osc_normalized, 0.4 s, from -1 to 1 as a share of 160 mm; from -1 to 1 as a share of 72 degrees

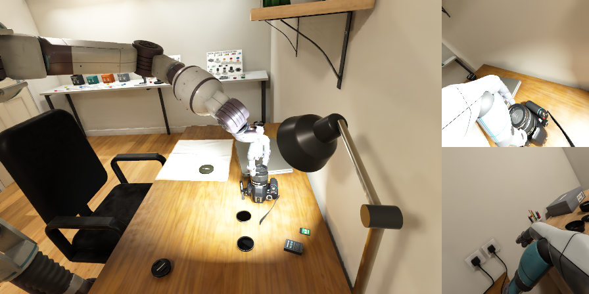R 460 -578 916, 88 32 -35, 39 -90 17, 119, tips 21 -14 152, 30 130 154, 6 130 155. L 765 240 866, -2 -13 -99, -72 -69 10, 43, tips 22 -14 153, 21 -101 155, 8 -54 93. Base. Camera 571 -462 1348, 7 88 -47, 99 -13 -9

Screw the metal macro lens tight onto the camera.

[0.000, 0.000, 0.000, 0.000, 0.000, 0.000, -1.00, 0.000, 0.000, 0.000, 0.000, 0.000, 0.000, 0.000, 0.000, 0.000, -0.002, -0.005, 0.000, 0.012, 0.056, 0.566, 0.28, 0.000, 0.000, 0.000, 0.000, 0.000, 0.000, 0.000, 0.000, 0.000, 0.000, 0.000, 0.000]
